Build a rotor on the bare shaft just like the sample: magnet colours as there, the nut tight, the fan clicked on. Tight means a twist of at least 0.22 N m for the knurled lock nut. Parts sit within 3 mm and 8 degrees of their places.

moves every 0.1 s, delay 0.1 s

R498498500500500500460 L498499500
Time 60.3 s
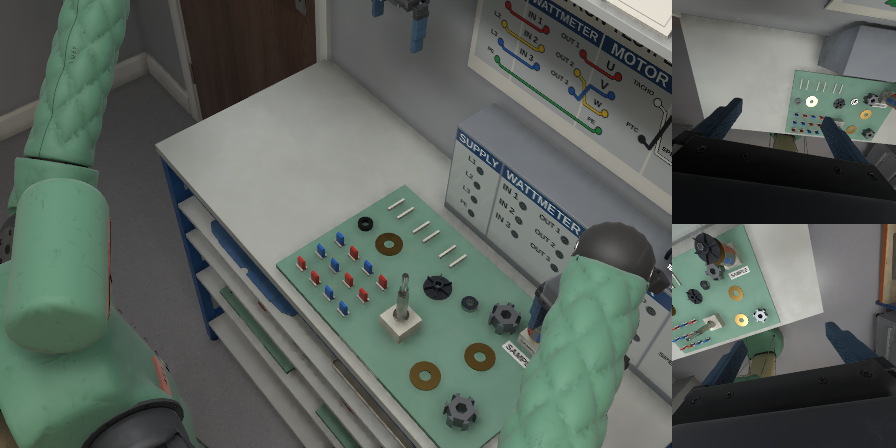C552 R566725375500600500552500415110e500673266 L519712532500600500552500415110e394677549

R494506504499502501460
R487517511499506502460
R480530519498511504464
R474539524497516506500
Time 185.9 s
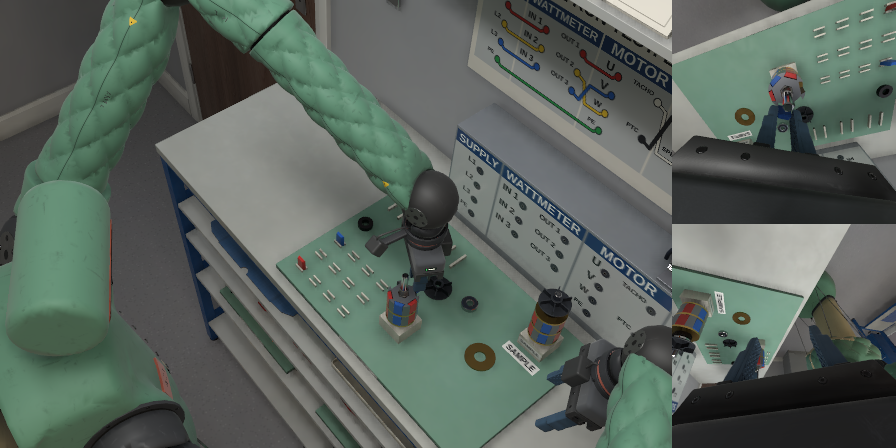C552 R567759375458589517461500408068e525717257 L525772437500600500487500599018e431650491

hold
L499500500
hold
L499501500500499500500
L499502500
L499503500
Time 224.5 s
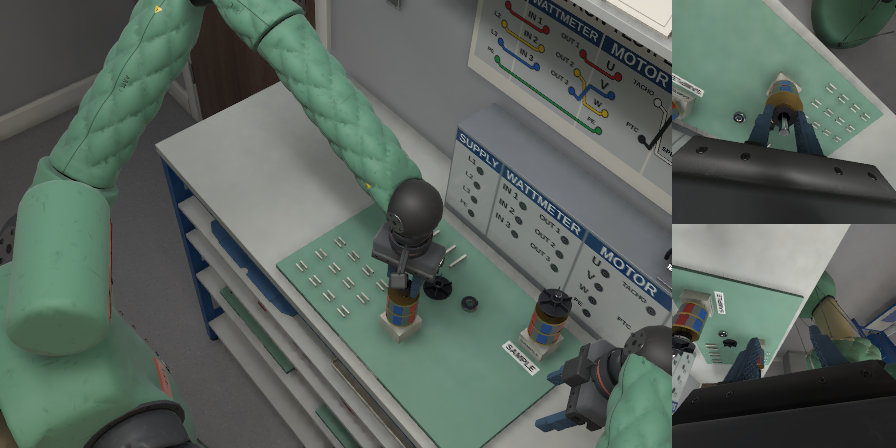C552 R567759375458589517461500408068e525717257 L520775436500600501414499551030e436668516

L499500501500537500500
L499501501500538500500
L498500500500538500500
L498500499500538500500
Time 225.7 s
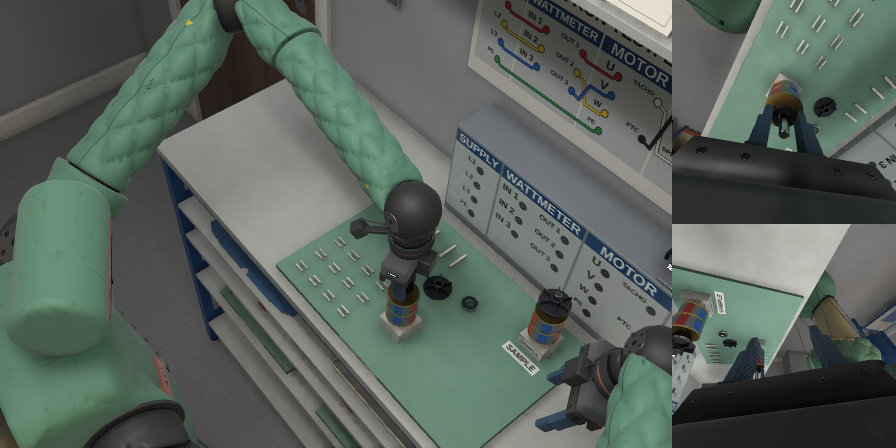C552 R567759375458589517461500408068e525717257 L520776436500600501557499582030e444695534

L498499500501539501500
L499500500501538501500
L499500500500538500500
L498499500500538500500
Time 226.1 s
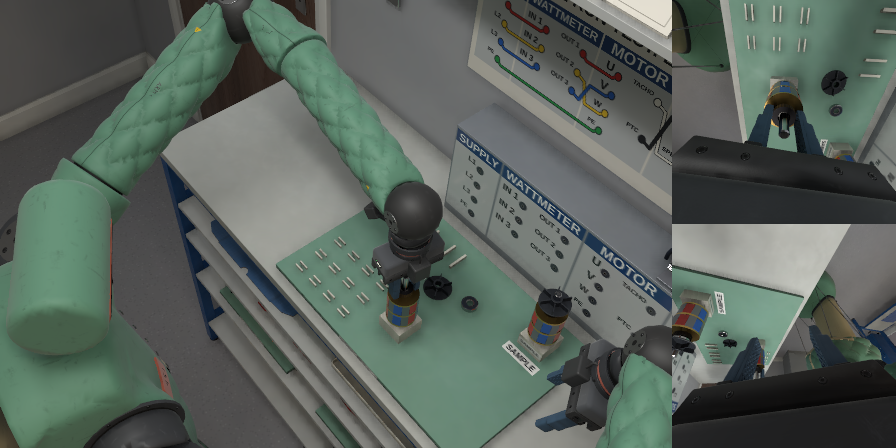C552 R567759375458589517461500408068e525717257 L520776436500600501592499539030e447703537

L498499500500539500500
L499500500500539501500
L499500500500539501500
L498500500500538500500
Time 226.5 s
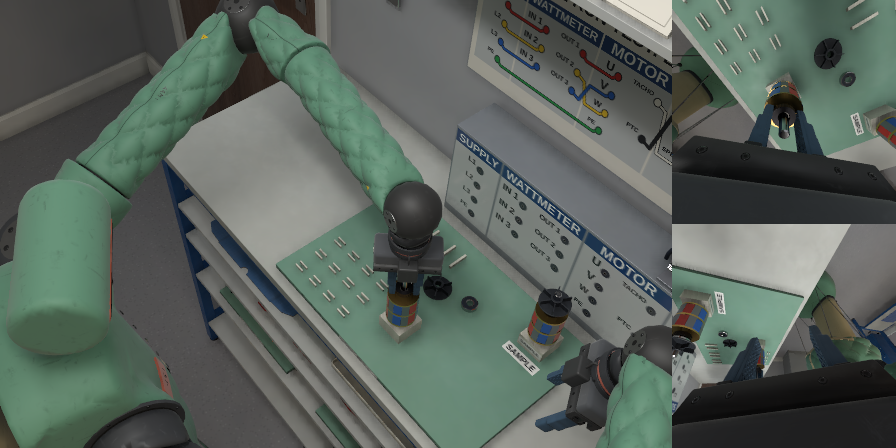C552 R567759375458589517461500408068e525717257 L520776436500600501599500485030e449710540

L498499500500538500500
L498500500500539501500
L498500500500539501500
L498499500500538501500
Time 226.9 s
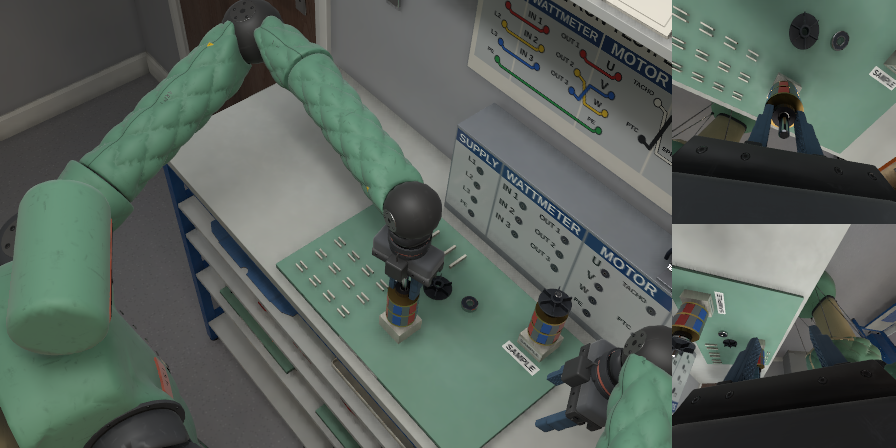C552 R567759375458589517461500408068e525717257 L520776436501600501576500435030e450718542

L498499500500539501500
L498500500501538501500
L498500500501539501500
L498500500501538501500
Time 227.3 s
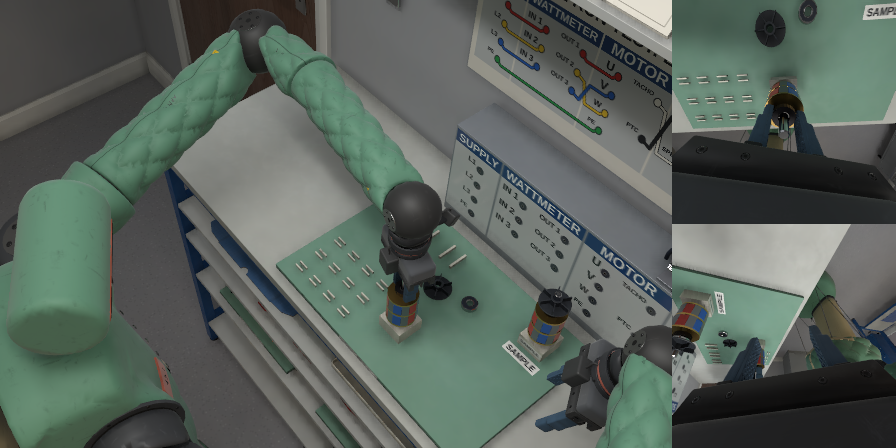C552 R567759375458589517461500408068e525717257 L520776436501600501530500405030e452724543

L498500500500538501500
L498499500500538501500
L498500500501538500500
L498500500501536500500
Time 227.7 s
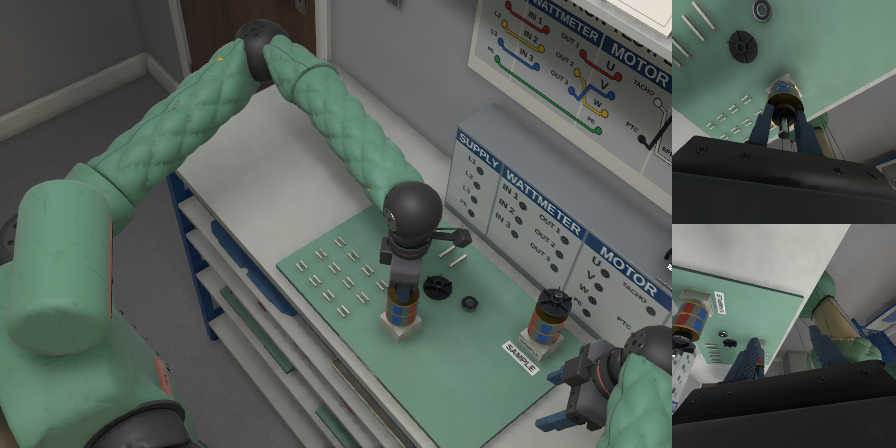C552 R567759375458589517461500408068e525717257 L520776436500600501468501405030e454732543

L498500500501533500500
L498500500500521500500
hold
hold
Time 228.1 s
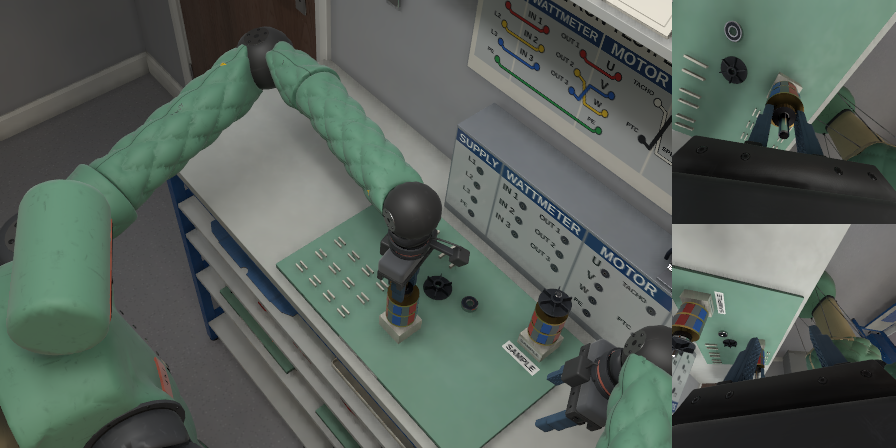C552 R567759375458589517461500408068e525717257 L520776436501600501440501420030e455735544

hold
L499499500500500500500
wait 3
L498499500500500500512
hold
hold
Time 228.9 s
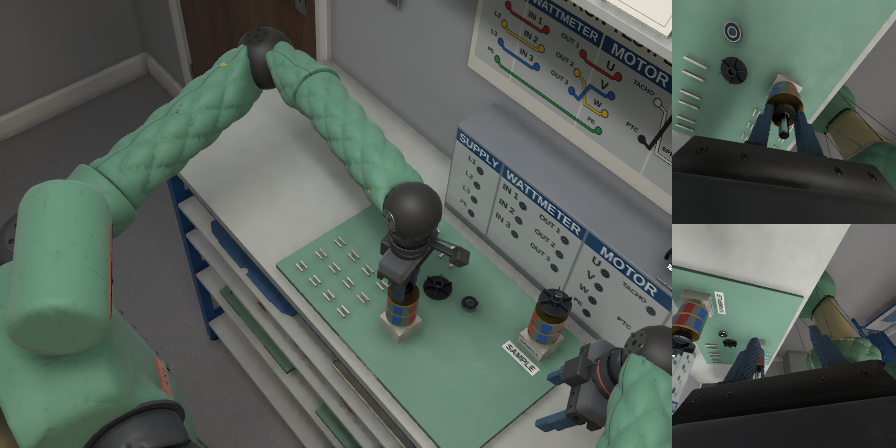C552 R567759375458589517461500408068e525717257 L520776436500600501440501420042e455735543

hold
L498498501500491500500
L499499501500472500500
L499499500501455500500
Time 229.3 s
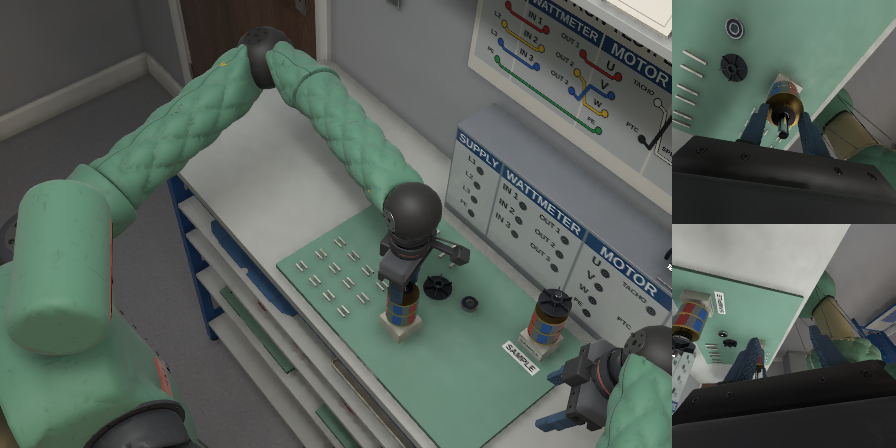C552 R567759375458589517461500408068e525717257 L520776436500600501455501411042e455734543

L498499500501448500500e500487497
L498498500500447499500
L499498501500447499500
L499499500500447500500e499488497
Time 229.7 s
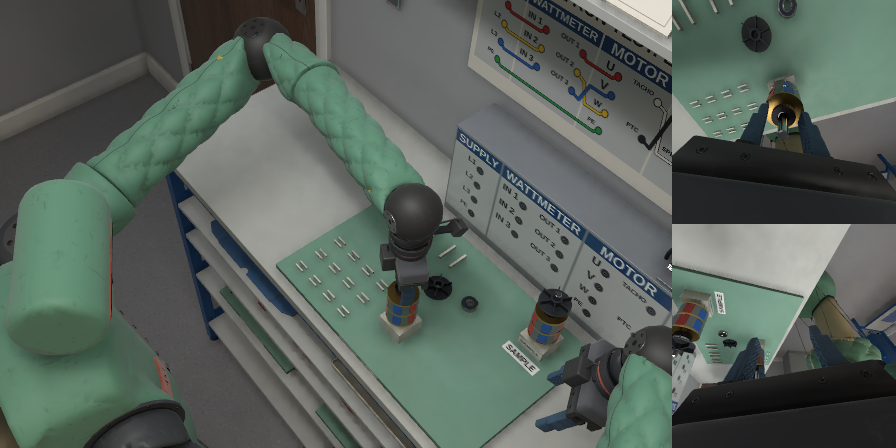C552 R567759375458589517461500408068e525717257 L520776436500600502519502402042e454729543

L499499500500446500500
L498498500500447499500
L498498500500447499500e498486497
L498498500500446499500
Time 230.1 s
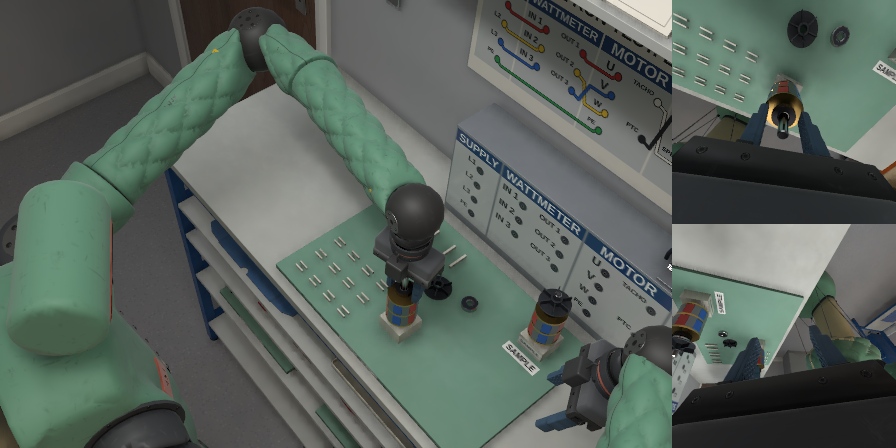C552 R567759375458589517461500408068e525717257 L520777436499600501582502443042e452723542

L499498500500446500500
L499499500500447499500e498485495
L499499501500447499500
L498498501500447499500
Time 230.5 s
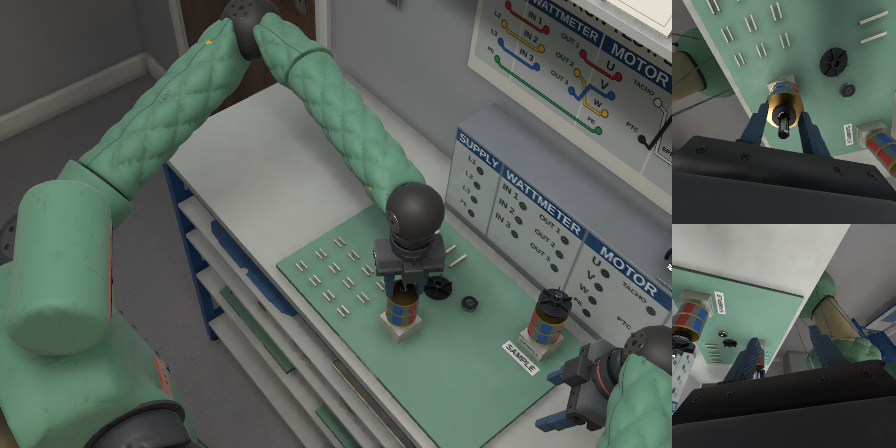C552 R567760375458589517461500408068e525717257 L520777436499600501598501518042e450715541

L498498501500447500500e498483493
L498498500500447500500
L499498500500447499500
L499499500501446499500e498480491
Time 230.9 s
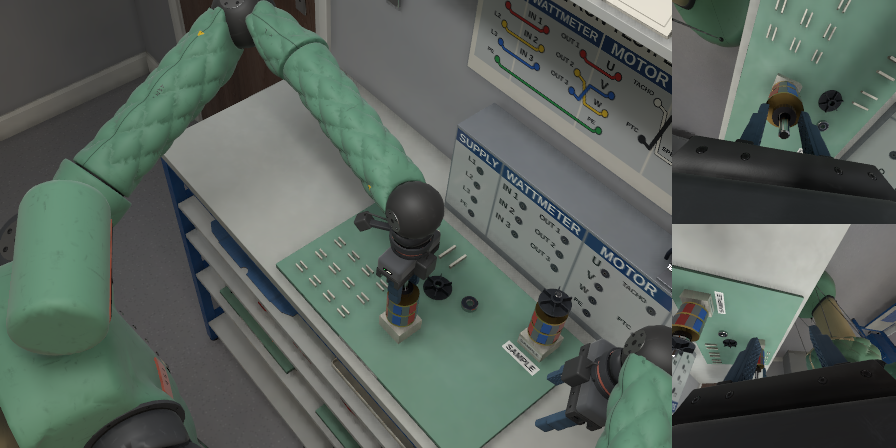C552 R567759375458589517462500408068e525717257 L520777436499600500558501581042e447706539

L499498500501447500500
L498498500500446500500
L498499500500447499500e497479488
L499498501501447499500
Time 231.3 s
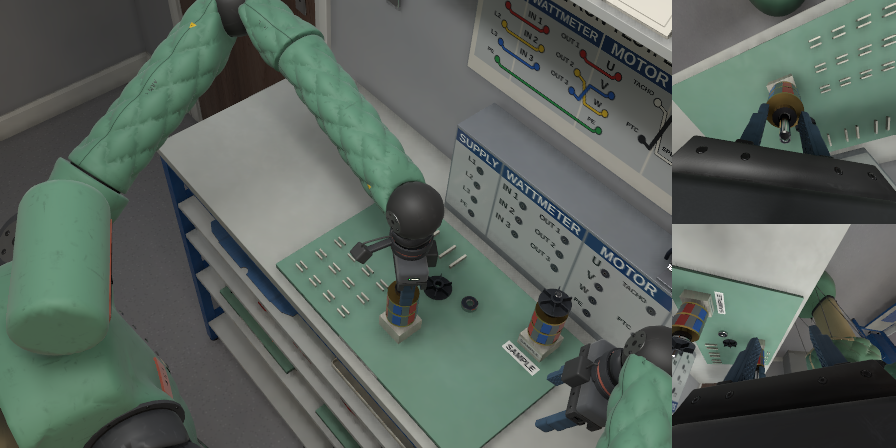C552 R567759375458589517461500408068e525717257 L520777436499600500485500599042e445697535

L498498500501446500500
L498498500500447500500e498478484
L499498500500446499500
L499498501500448499500
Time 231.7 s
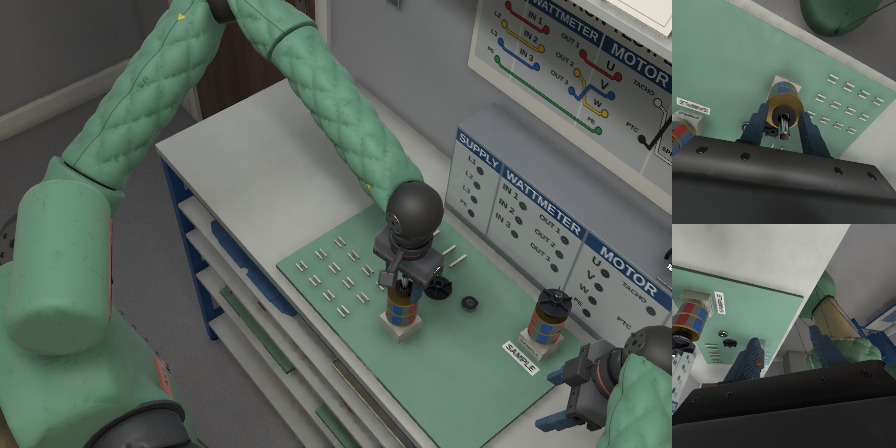C552 R567759375458589517461500408068e525717257 L520776436499600500415499552042e441683528

L498499500500447500500
L498498500500447500500e498474475
L499498500501446500500
L499498500501455500500
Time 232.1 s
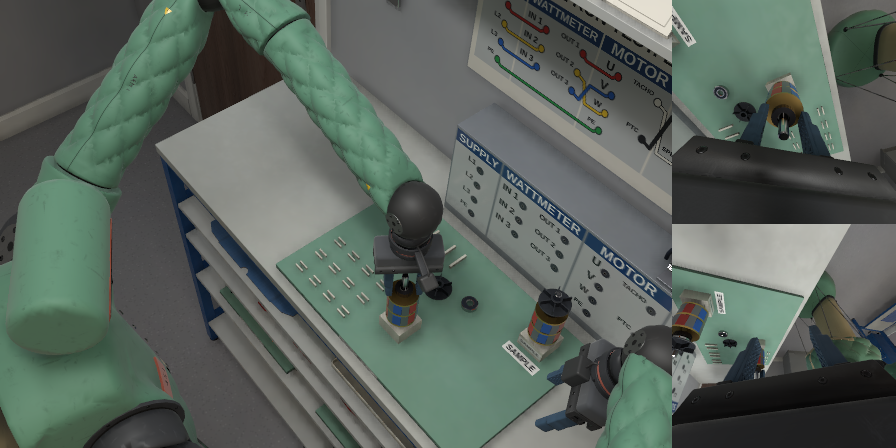C552 R567759375458589517462500408068e525717257 L520776436500600500401500487042e438674521

L498499500500474500500
hold
L499499502
hold
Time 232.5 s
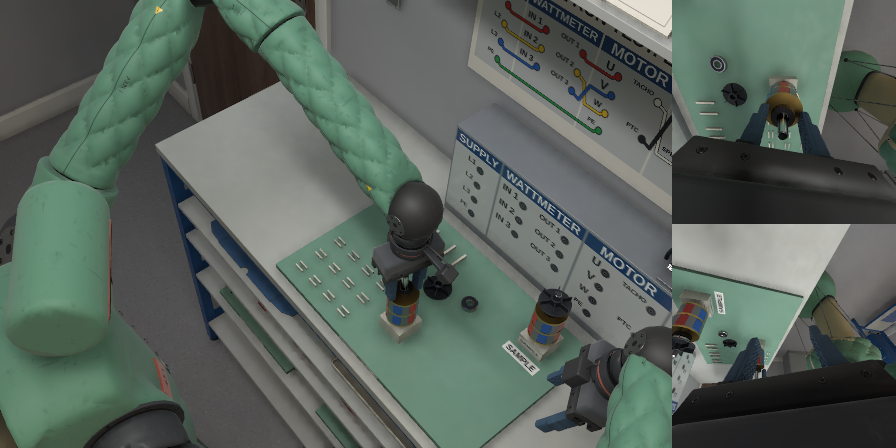C552 R567759375458589517461500408068e525717257 L520776436499600500410499456042e436667515

L498498500500500500460
L498498499500500500460
L498498500500500499460
L499499500500500499463
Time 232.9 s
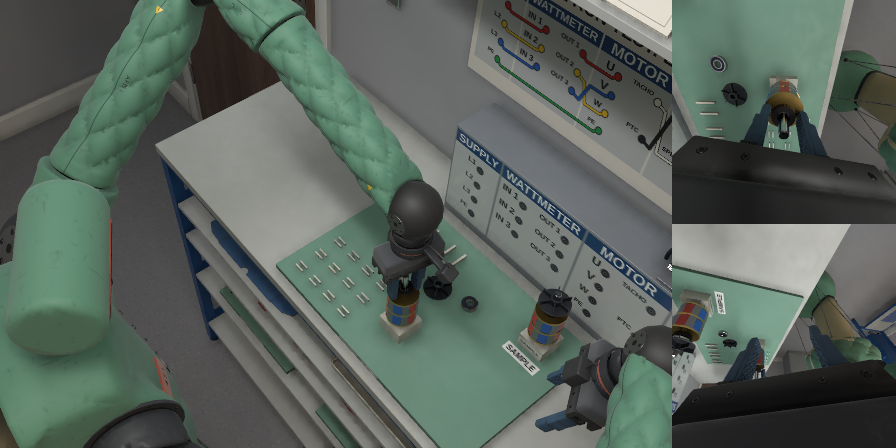C552 R567759375458589517461500408068e525717257 L520776436500600500410500456031e436667515

hold
hold
L498499500500509500500
L498499500500530500500
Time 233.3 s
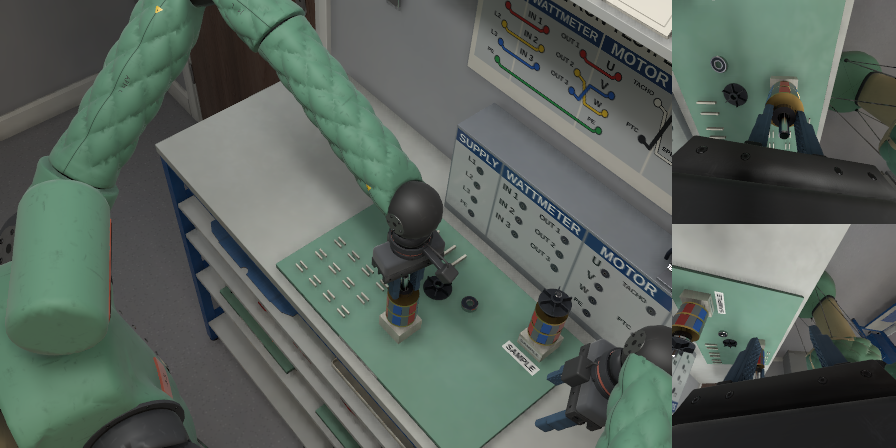C552 R567759375458589517461500408068e525717257 L520776436500600500410500457030e436667515

L498499501500549500500
L498499501500557501500
L498499500500559501500
L498499500499558500500
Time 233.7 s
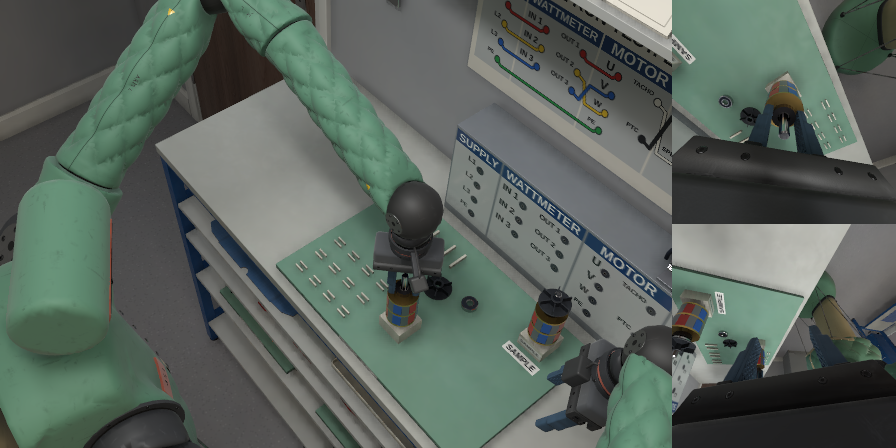C552 R567759375458589517461500408068e525717257 L520776436500600501406499535030e440680526

L498499500499557500500e514534517
L499499500500557501500
L499499500500557501500
L498499500499557500500e512533512
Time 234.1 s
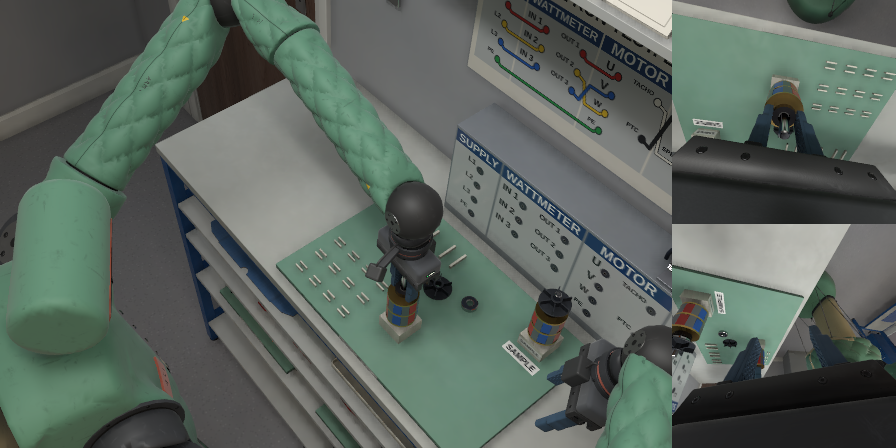C552 R567759375458589517461500408068e525717257 L520776436499600501453499588030e443689531

L498499500499559500500
L498499500500557500500
L499499500499557501500e512529508
L499499500499557501500
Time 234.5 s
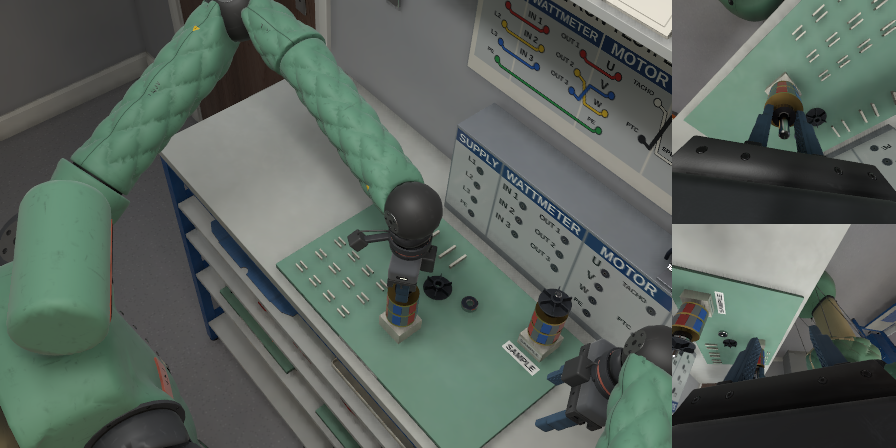C552 R567759375458589517461500408068e525717257 L520776436500600501535499594030e446701537

L498499500499557500500
L498499499499558500500e510527505
L498499499499559501500
L498499499500558501500
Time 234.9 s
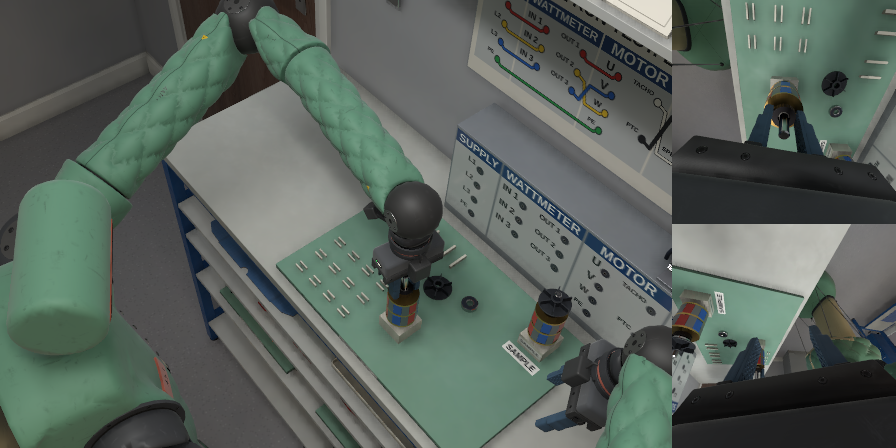C552 R567759375458589517461500408068e525717257 L520776437500600501596500527030e449713541

L498499500499557501500e510526503
L498499499499558501500
L498499499499557501500e509523501
L498499500500558501500
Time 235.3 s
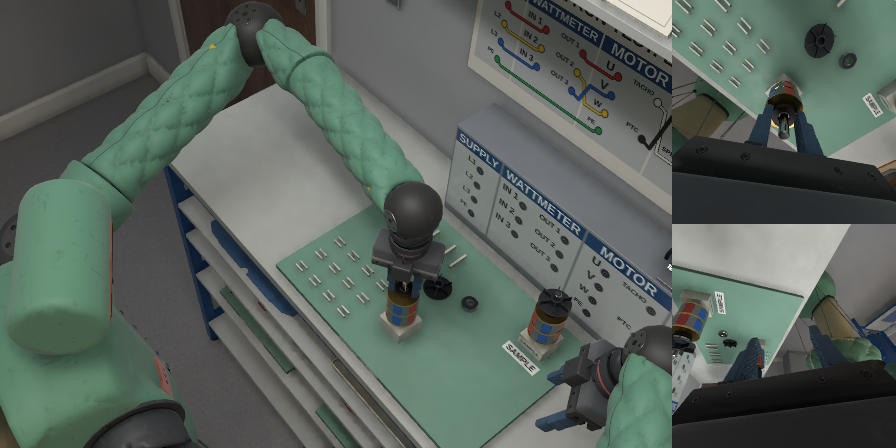C552 R567759375458589517461500408068e525717257 L520776437500600501585500448030e451722542

L498499500500559501500
L498499500500557501500e509521499
L498499500500557501500
L498499500500558501500e508520499
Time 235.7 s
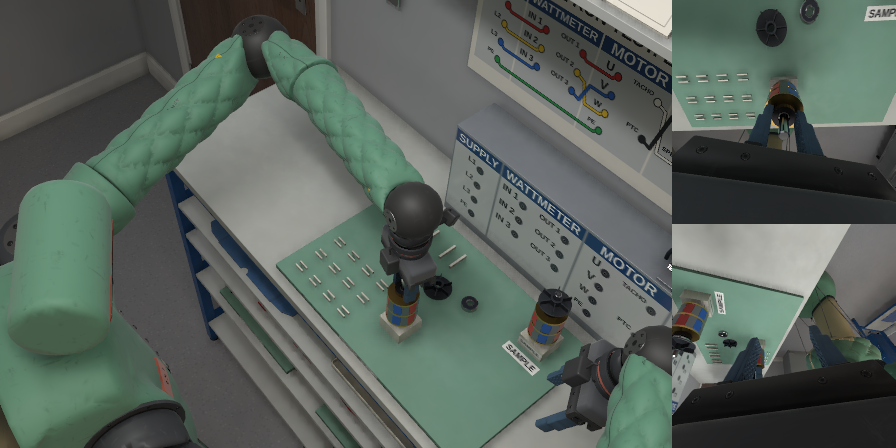C552 R567759375458589517461500408068e525717257 L520777436500600500518500402030e453730543

L498499500500557501500
L498499500500552501500e507516498
L498499500500542501500
L498499500500523500500
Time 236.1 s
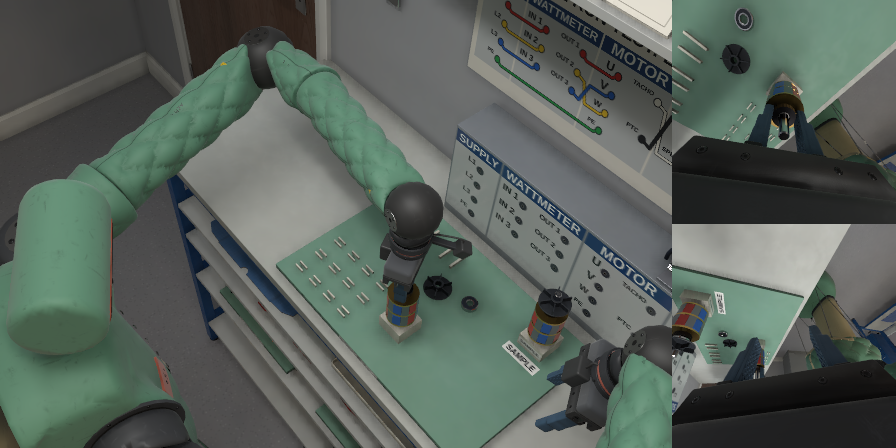C552 R567759375458589517461500408068e525717257 L520777436500600501446500416030e455735543

hold
hold
L498499500500500500512
hold
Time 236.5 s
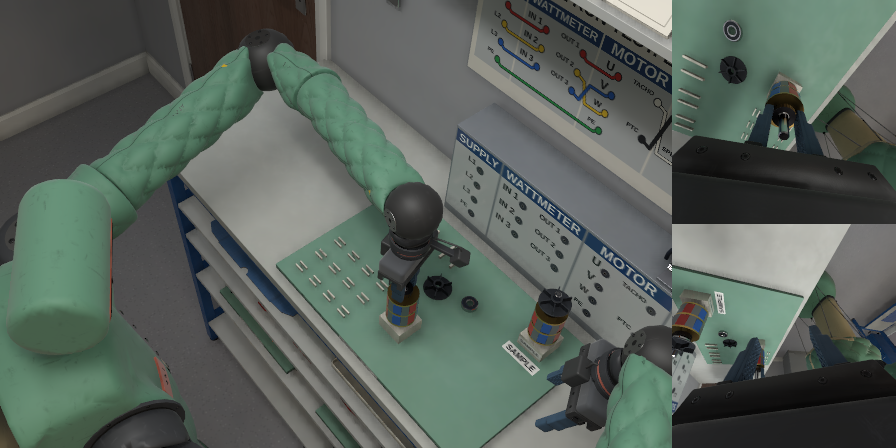C552 R567759375458589517461500408068e525717257 L520777436500600501441500419030e455736543

hold
hold
L499499500500498500500
L499499500500482500500
L498499500500462500500e500492498
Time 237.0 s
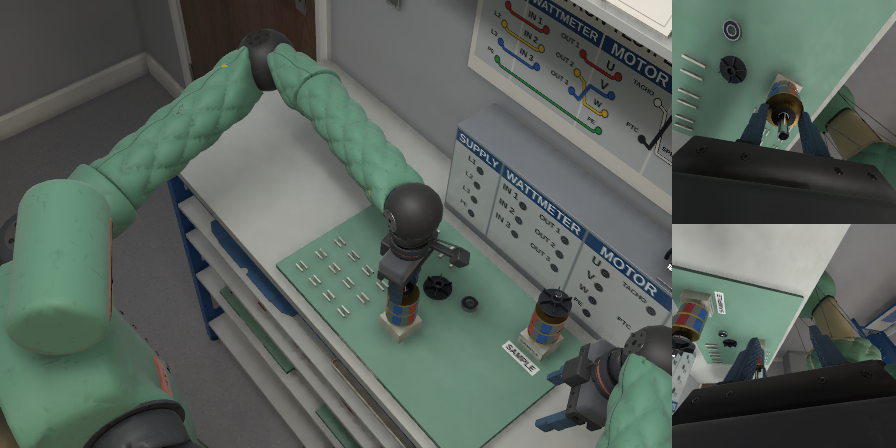C552 R567759375458589517461500408068e525717257 L520777436500600501441500419042e455736543

L498498501500450500500
L498498501500447499500
L499498500500448499500e499487497
L499499500500447500500
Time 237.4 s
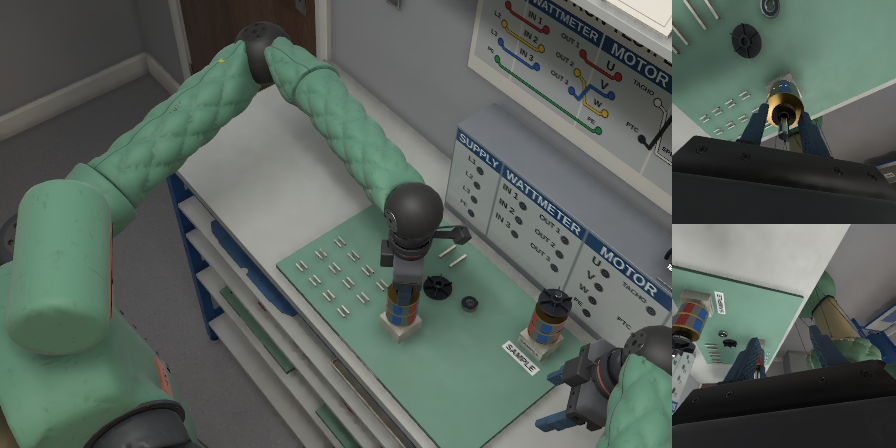C552 R567759375458589517461500408068e525717257 L520777436499600501501501400042e454731543

L499498500500447500500
L498499500500446499500
L498498501500447499500e498485496
L498498500500447500500
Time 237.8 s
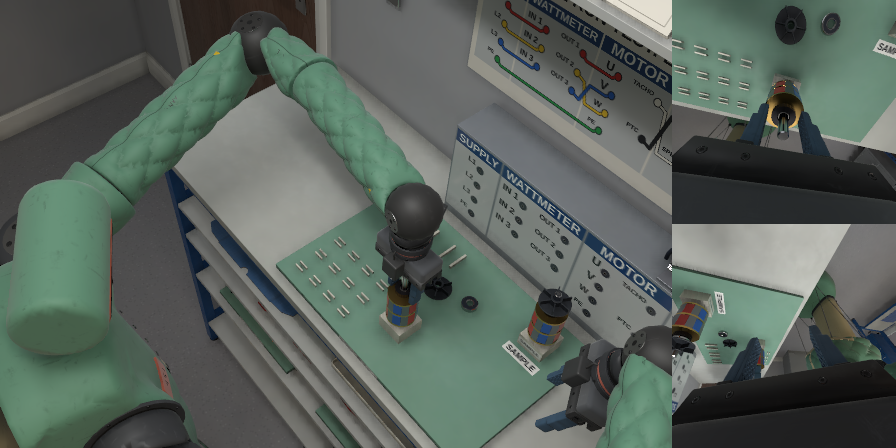C552 R567759375458589517461500408068e525717257 L520777436500600501577501436042e452723543

L499498500500446500500
L499499500500446499500e499485495
L499498501500447499500
L498498500500447499500
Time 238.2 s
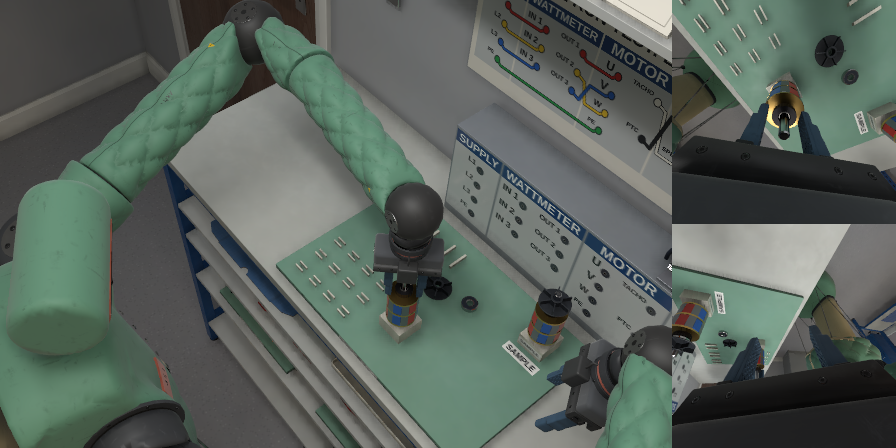C552 R567759375458589517461500408068e525717257 L520777436500600500600500508042e450715541

L498498500500446500500e499483492
L499499500500448500500
L499498500500447500500
L498498500500447499500e498481491
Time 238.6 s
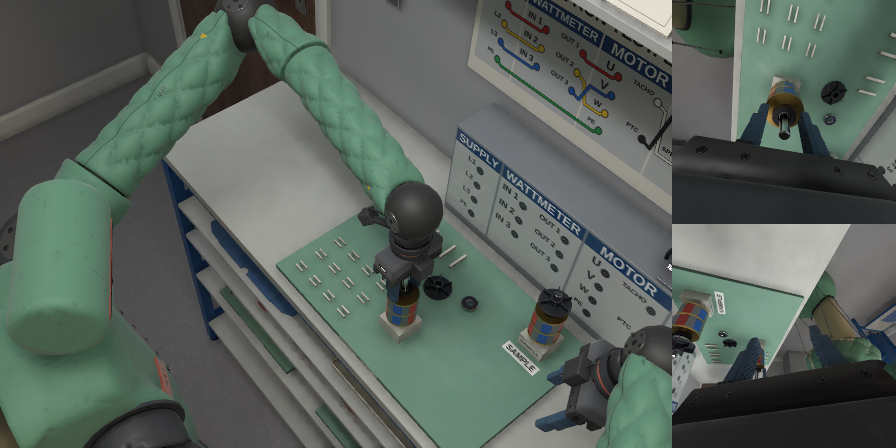C552 R567759375458589517461500408068e525717257 L520777436499600500566500575042e448707539

L498498501501446499500
L498498501500447500500
L499498500500447500500e498481489
L499498501500448500500
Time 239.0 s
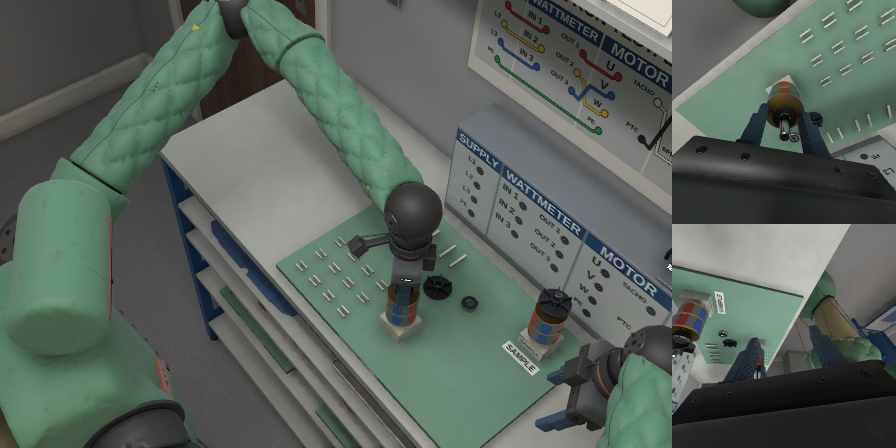C552 R567759375458589517461500408068e525717257 L520777436499600500494500600042e445697535

L499498500501447499500
L498499500500448499500e498477484
L498499500500448500500
L498498501500447500500
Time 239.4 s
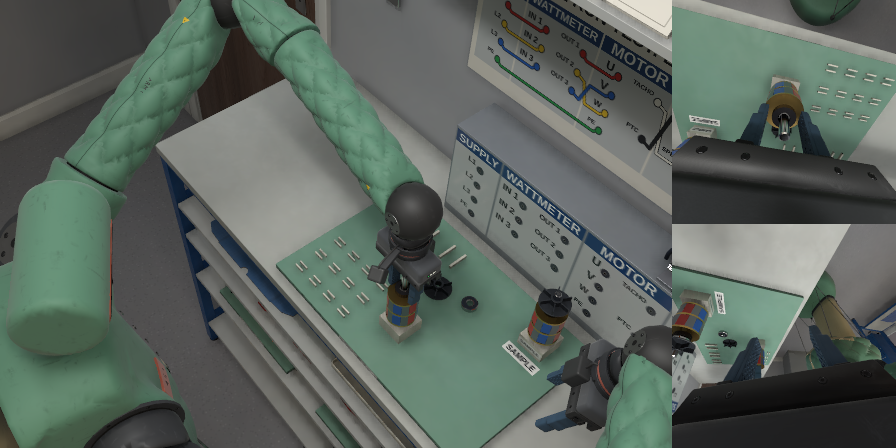C552 R567759375458589517461500408068e525717257 L520777436500600500426500568042e441686529

L499498501500447500500
L499498500500446499500
L499498500501446500500e498473474
L498498500501449500500
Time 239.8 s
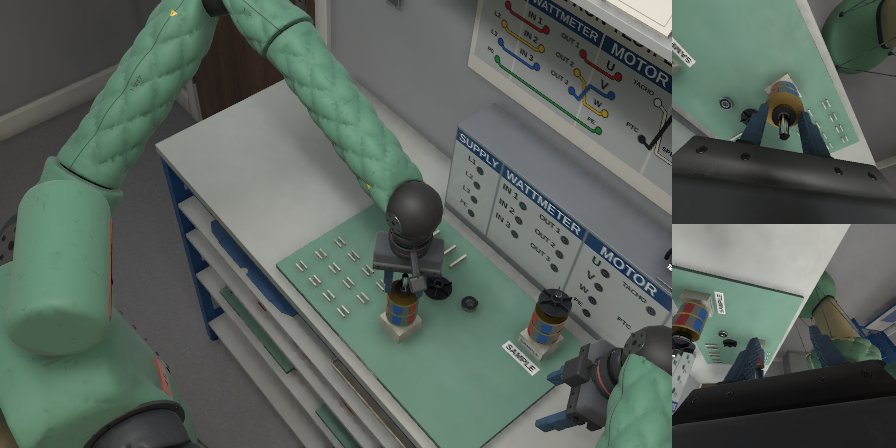C552 R567759375458589517461500408068e525717257 L520777436500600500400500506042e439678524

L499498500500464500500
L499499500500485499500
L499499502
L498498501500500500500
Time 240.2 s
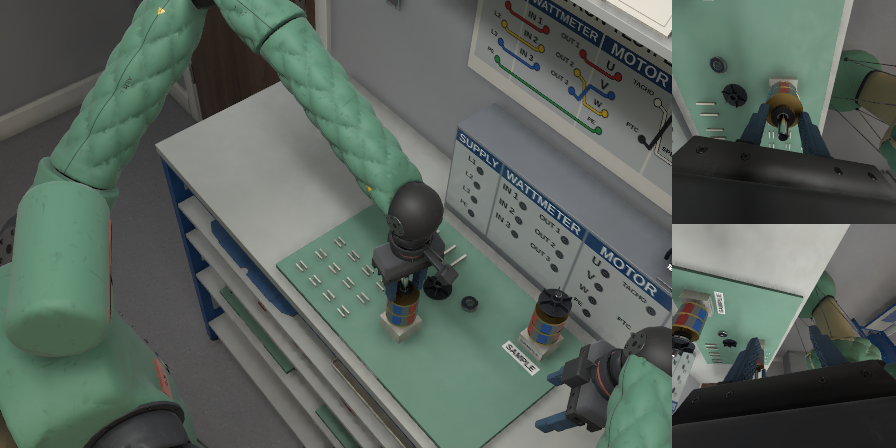C552 R567759375458589517461500408068e525717257 L520777436500600501410500457042e436669516

hold
L498498499500500500460
L499499500500500500460
L499499500500500500466
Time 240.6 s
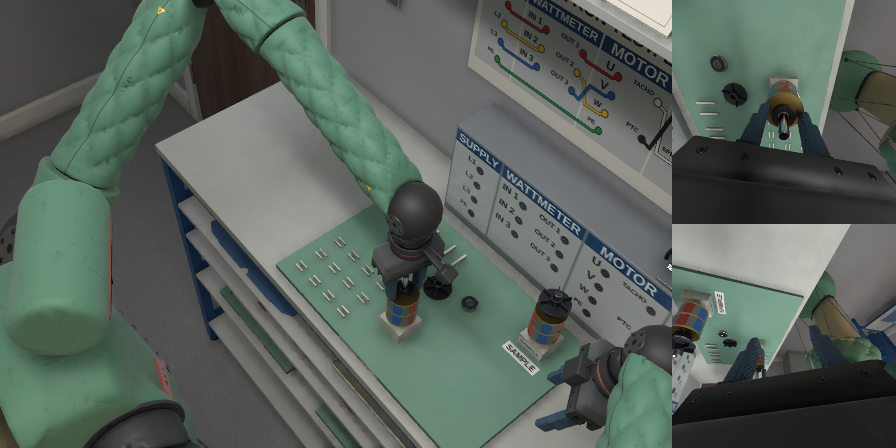C552 R567759375458589517461500408068e525717257 L520777436500600501410500456031e436669516

hold
L498499500500502500500
L498499500500519500500
L498499500500541500500
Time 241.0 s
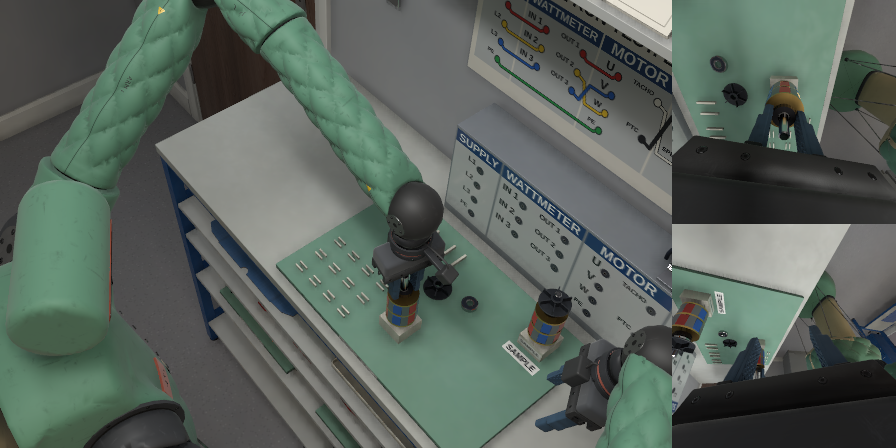C552 R567759375458589517462500408068e525717257 L520777436499600501409500460030e437670518

L498499500499554500500
L498499500499558500500
L498499500499558500500e515535520
L499499500500558501500
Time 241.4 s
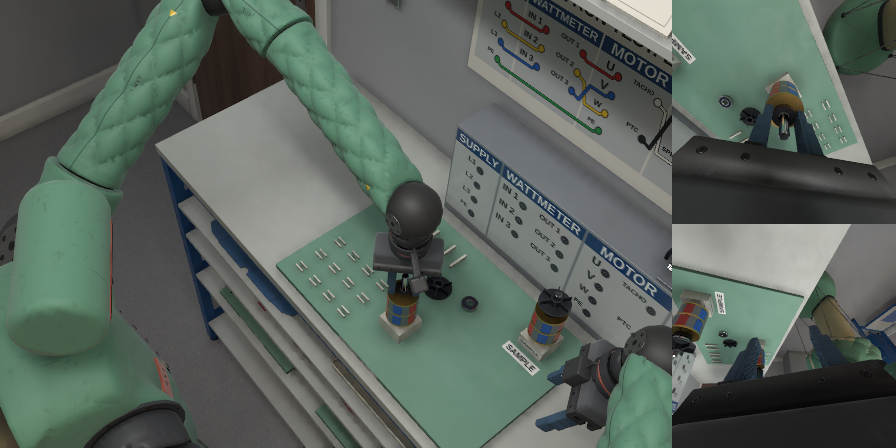C552 R567759375458589517461500408068e525717257 L520777436500600501406500534030e441683528

L499499500500558501500
L498499500499559501500
L498499500499558500500e512532513
L498499500500557500500
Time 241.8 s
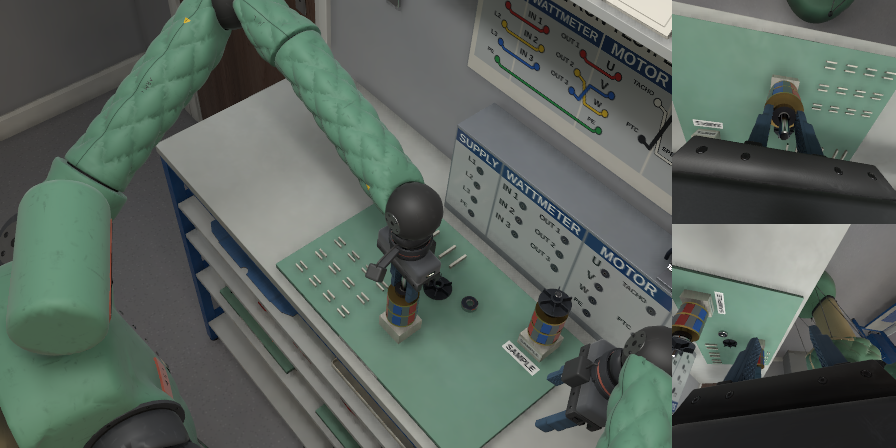C552 R567759375458589517461500408068e525717257 L520777436500600501464499593030e444695535

L498499500500557500500
L499499500499558501500e511530508
L498499500499558501500
L498499500500558500500
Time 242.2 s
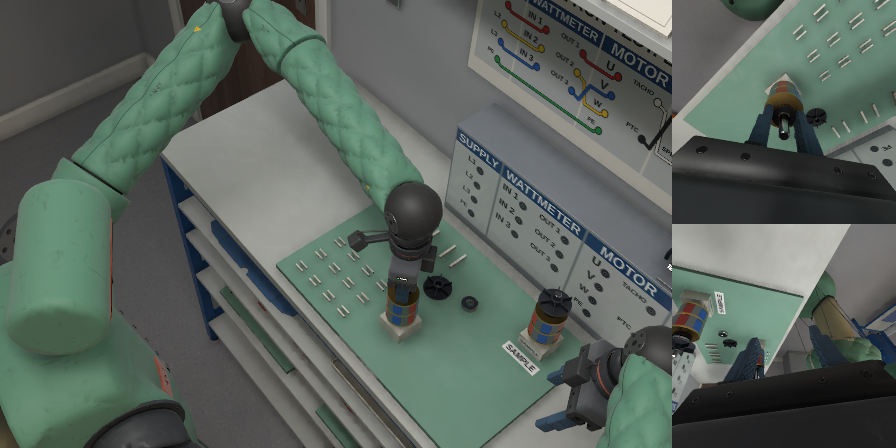C552 R567759375458589517461500408068e525717257 L520777436500600501545500589030e447706538

L498499500499557500500e510527506
L498499500499558501500
L498499499500558501500
L498499499500559501500e510524502
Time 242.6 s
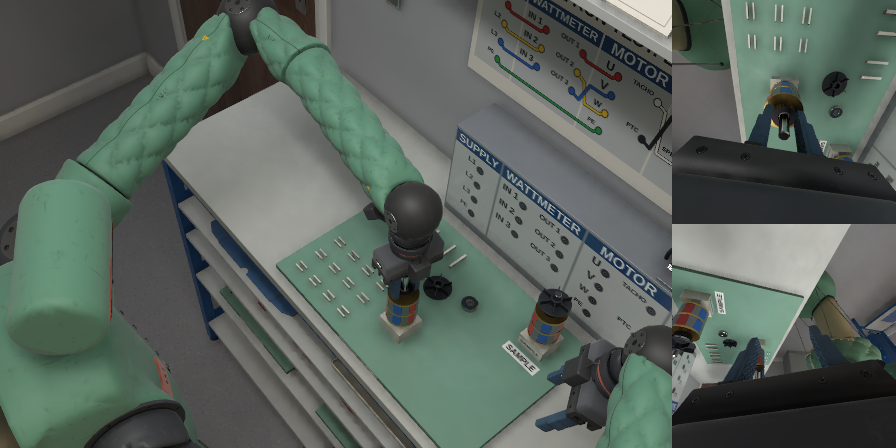C552 R567759375458589517461500408068e525717257 L520777437500600501593500538030e449713541

L498499500499558501500
L498499500499558501500
L498499500499558501500e509524501
L498499500500557501500
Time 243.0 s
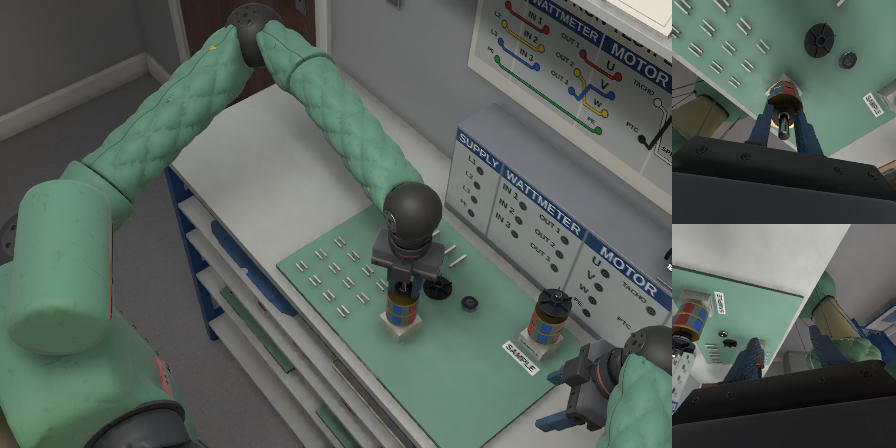C552 R567759375458589517461500408068e525717257 L520777437500600501589500455030e451722543

L498499500500558501500
L498499500500558501500e508520499
L498499500500557501500
L498499500500557501500
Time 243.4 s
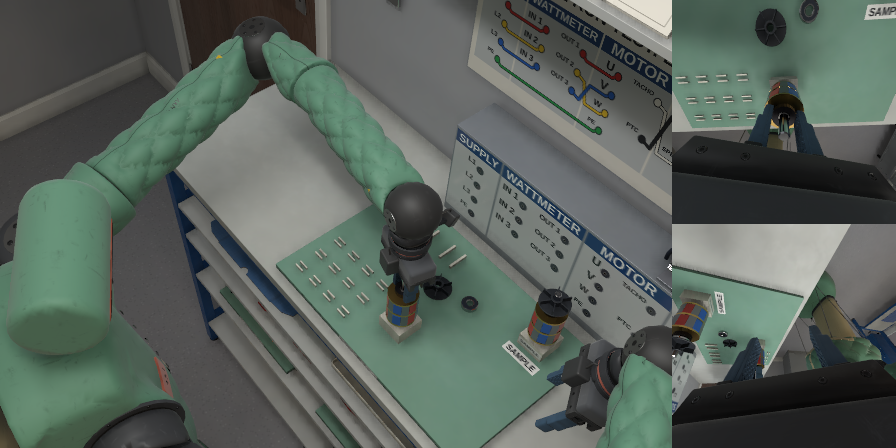C552 R567759375458589517461500408068e525717257 L520777436500600500527500404030e453729543

L498499500500555500500e507518498
L498499500500550500500
L498499500500533500500
L498499500500514500500
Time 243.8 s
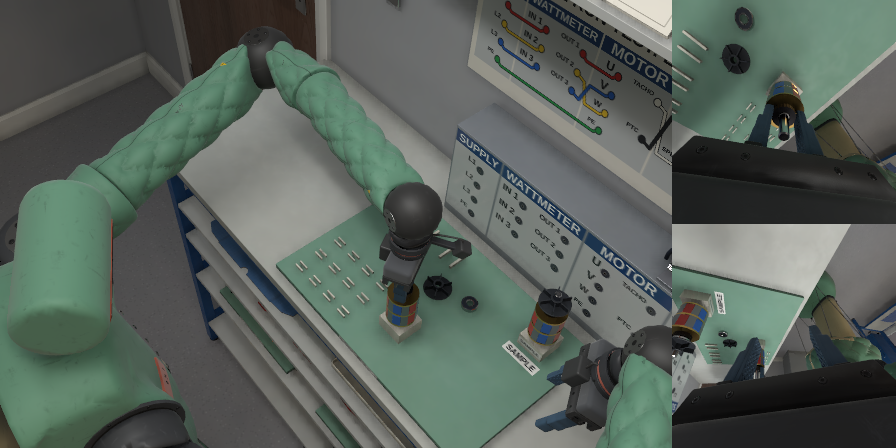C552 R567759375458589517461500408068e525717257 L520777436500600500451500413030e455736544

hold
hold
L498499500500500501512
hold
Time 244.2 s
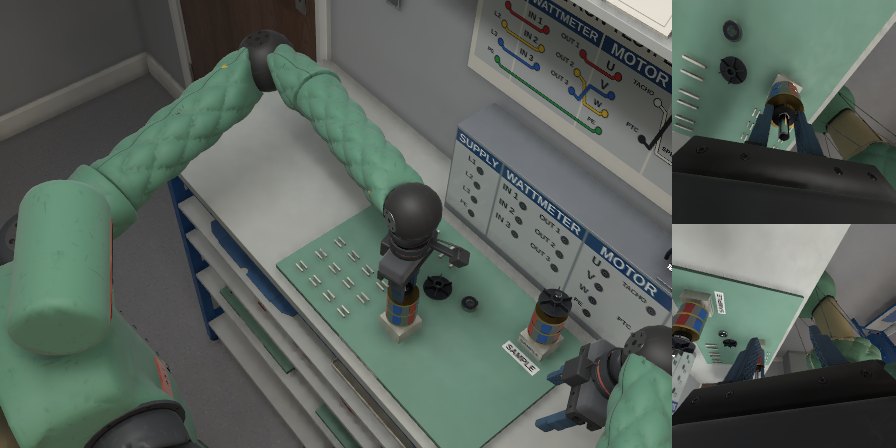C552 R567759375458589517461500408068e525717257 L520777436500600500441500420030e455737544

hold
hold
L499499500500498500500
L499499500500482499500
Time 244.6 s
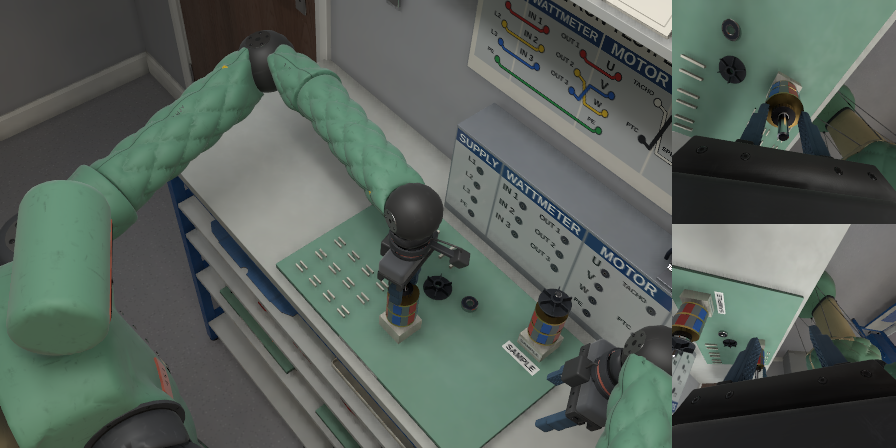C552 R567759375458589517461500408068e525717257 L520777436499600501441500420042e455737543

L499499500500462499500e500491498
L498498501500451500500
L498498501500447500500
L498498500500446500500
